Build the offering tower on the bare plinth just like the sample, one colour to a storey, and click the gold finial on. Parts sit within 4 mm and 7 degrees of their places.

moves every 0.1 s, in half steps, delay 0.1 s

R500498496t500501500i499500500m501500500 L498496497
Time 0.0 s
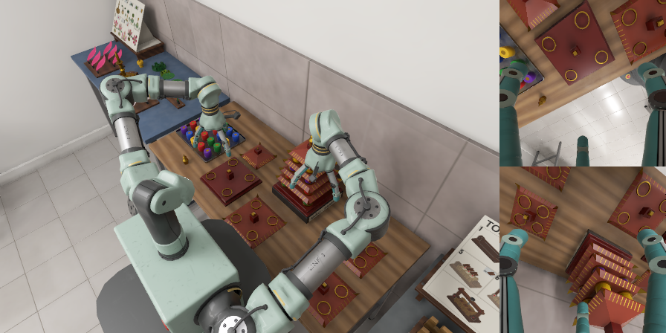C547 R546706422500600500440500580142t500418647i571541647m429541647e558654353 L459713482500600500560500420142t500582647i571459647m429459647e392641464

R501498486500498500500t500509500i492496500m508496500
R503498466500494500500t500512500i490494500m510494500
R507500445500488500500t500511500i491494500m509494500
R512508428500482500500t500508499i491495499m509495499
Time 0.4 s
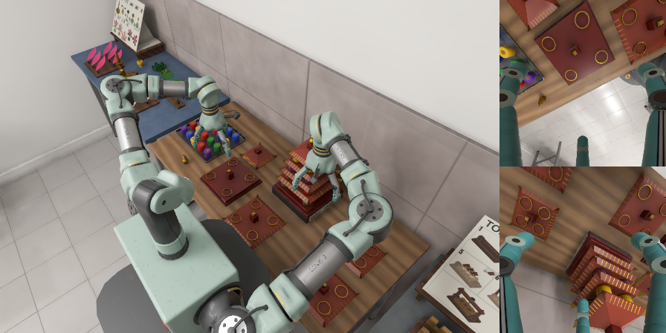C547 R547706418500600500437500578125t500429647i561535647m439535647e561654349 L459713483500600500560500420142t500582647i571459647m429459647e391641464

R514516420500478500500t500506500i491495500m509495500
R515522418500478500500t500505500i491495500m509495500
R513522419500478500500t500506500i490494500m510494500 L501498497
R513524419500476500500t500507500i490494500m510494500
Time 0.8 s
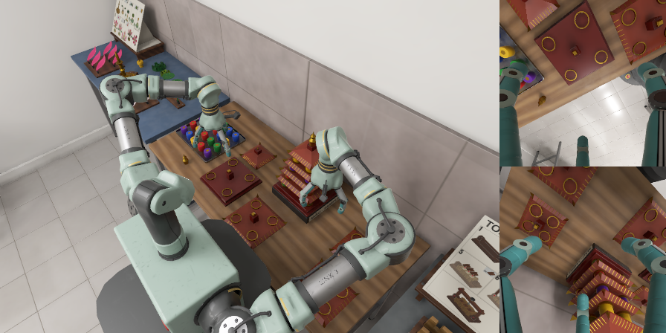C547 R550709404500600500428500569105t500437647i551529647m449529647e569657336 L459713482500600500560500420142t500582647i571459647m429459647e391641464

R511524420498476501500t500508500i490494500m510494500
R513524419498476501500t500508500i490494500m510494500
R513522419500478500500t500508500i490494500m510494500
R513524419500478500500t500508500i490494500m510494500
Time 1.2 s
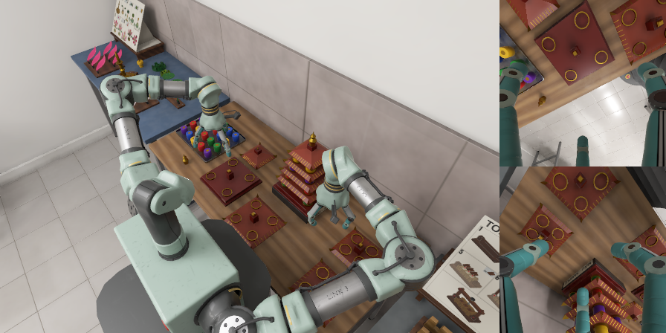C547 R552714390500600500418500558080t500446647i539523647m461523647e574659323 L459713482500600500560500420142t500582647i571459647m429459647e392641464

R513524419500478500500t500508500i489494500m511494500
R513524419498478501500t500511500i491495500m509495500
R513524419498478501500t500512500i495497500m505497500
R513524419498478501500t500512500i497498500m503498500
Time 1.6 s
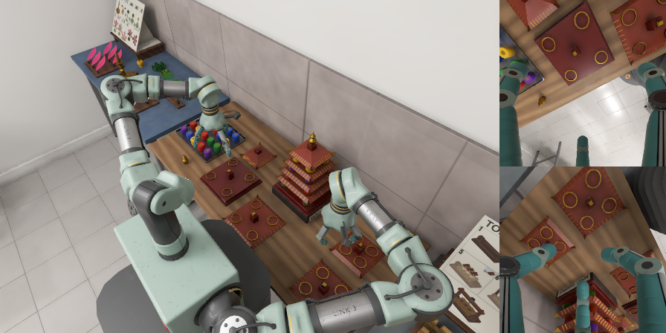C547 R555719376500600500411500546056t500458647i529517647m471517647e577662309 L459713482500600500560500420142t500582647i571459647m429459647e392641464

R513524419500478500500t500502499i498499499m502499499
R514524420500478500500t500507498i488493496m512493496
R513524419500476500500t500505500i499500500m501500500
R513524419500476500500t500504501m499501501
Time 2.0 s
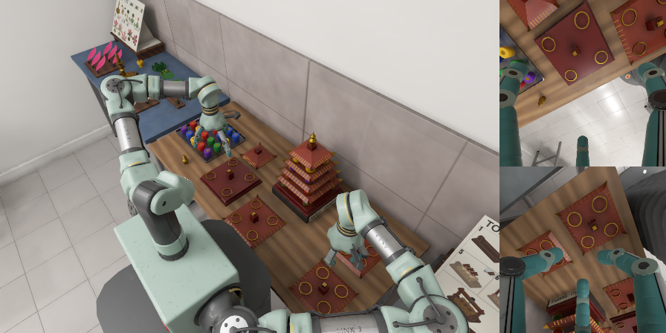C547 R557723362500600500406500533040t500467646i522513645m478513645e578665295 L459713482500600500560500420142t500582647i571459647m429459647e392641464

R512526421500476500500t500500501i504502502m496502502
R512528421500478500500t500501501i503501501m497501501
R511528431500480500500t500502500
R507528445500484500500t500502500
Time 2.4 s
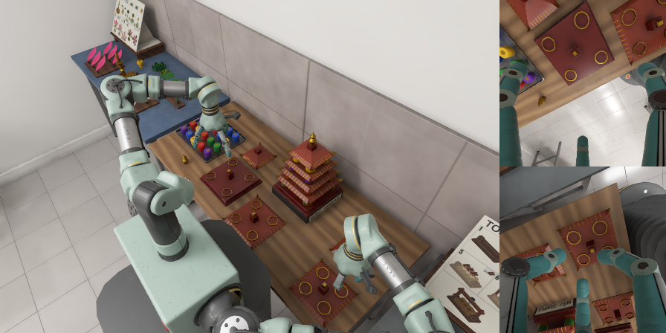C547 R559729349500600500402500520045t500468647i526515647m474515647e576668280 L459713482500600500560500420142t500582647i571459647m429459647e392641464

R503522466500488500500
R502512483
hold
hold
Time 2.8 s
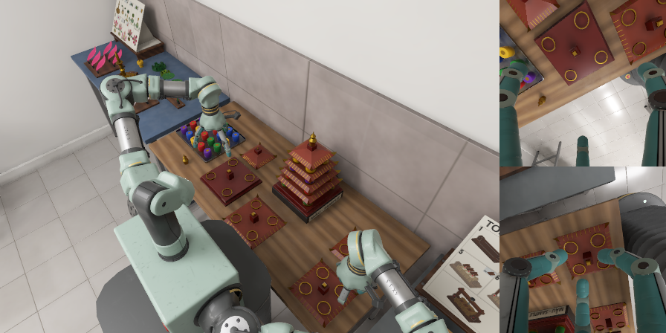C547 R560732344500600500401500514045t500469647i527515647m473515647e576670276 L459713482500600500560500420142t500582647i571459647m429459647e392641464

hold
hold
hold
hold
R498496497
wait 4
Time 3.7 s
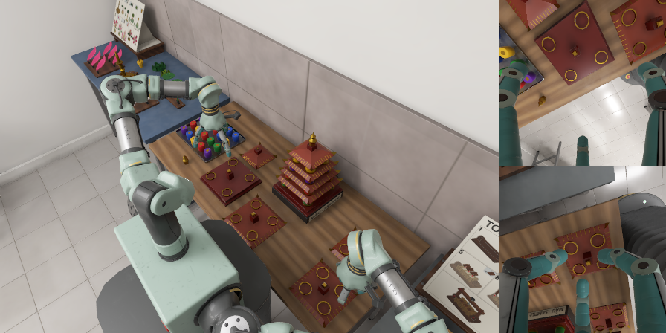C547 R560731344500600500401500514045t500469647i527515647m473515647e576670276 L459713482500600500560500420142t500582647i571459647m429459647e392641464

B500505500
B501514501
B501524501
B502533502
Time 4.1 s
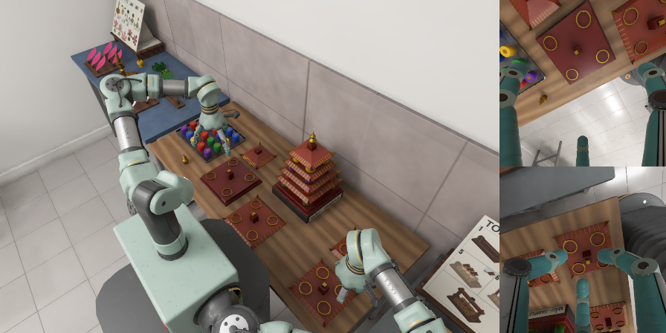C547 R557732349500600501401500514045t500469647i527515647m473515647e573670280 L456712487500600500560500420142t500582647i571459647m429459647e389641468

R492494507 B502542502
L493500504 B502549503
B502555503
B503560503
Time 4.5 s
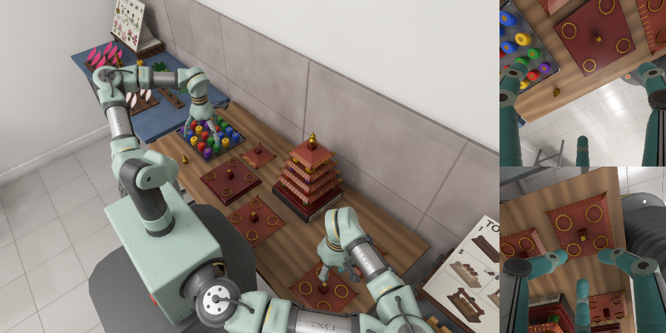C547 R544731368500600500401500513045t500469647i527515647m473515647e562670297 L442713505500600500561500421142t500582647i571459647m429459647e376641483

B503564503
B503566503
B503567503
B503567503
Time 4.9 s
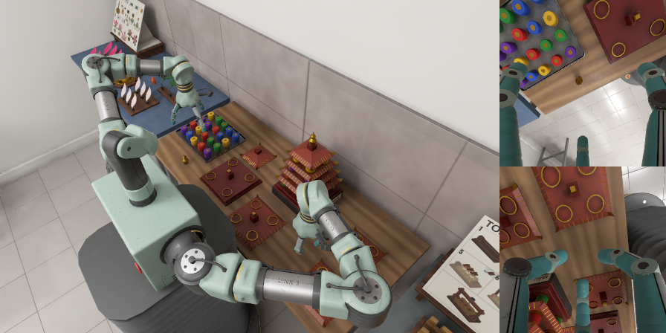C547 R531731388500600500401500513045t500469647i527515647m473515647e547670320 L427713525500600500562500421142t500582647i571459647m429459647e360641505

B503565504
B503562504
B503557503
B503551502
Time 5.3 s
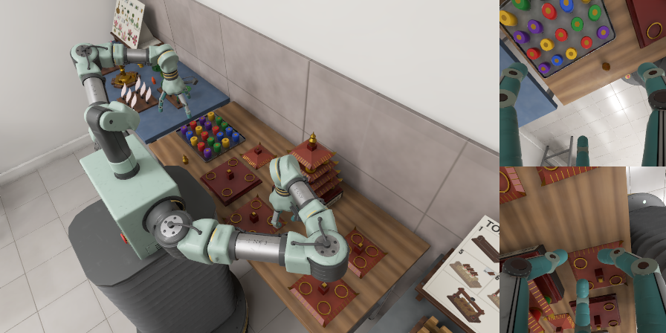C547 R514731413500600500401500511045t500469647i527515647m473515647e533670342 L408713549500600500563500422142t500582647i571459647m429459647e344641526

B502544502
B502536502
B501527501
B501517501
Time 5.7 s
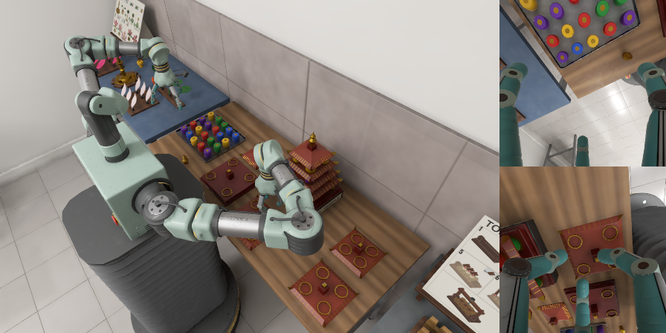C547 R505731425500600500401500511045t500469647i527515647m473515647e524670355 L400713560500600500563500422142t500582647i571459647m429459647e334641538

hold
hold
hold
B500500500
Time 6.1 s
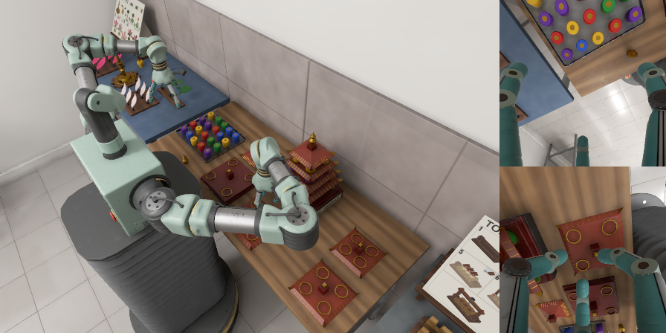C547 R506732425500600500401500511045t500469647i527515647m473515647e523670357 L400712560500600500563500422142t500582647i571459647m429459647e333641539

L493500504500498500500
L488500507499496498500
L482498509501492497500
L480496509501488497500
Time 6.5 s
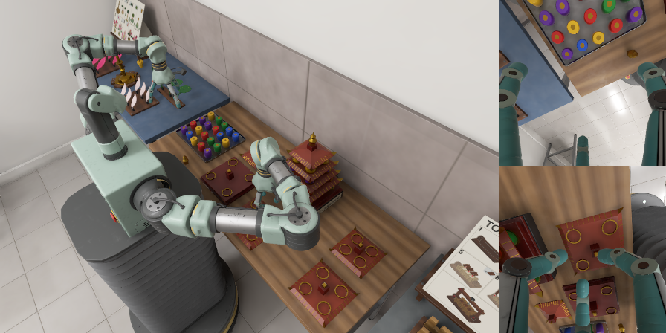C547 R505731426500600500401500511045t500469647i527515647m473515647e523670357 L398713561501600500565499424142t500582647i571459647m429459647e332642539

L474496511501486497500
L471498513501482497500e477510494
L466500518500478496500e473512492
L461504521499476494500e468518492
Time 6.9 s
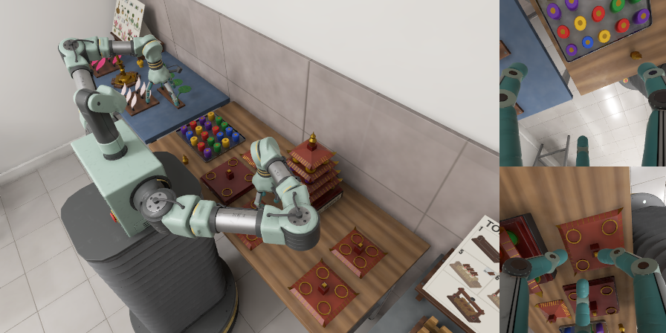C547 R505731426500600500401500511045t500469647i527515647m473515647e523669357 L394713564503600500572498431142t500582647i571459647m429459647e327644538

L458508520499474494500
L456512519497472495500
L458516518496470493500
L460522515494468492500
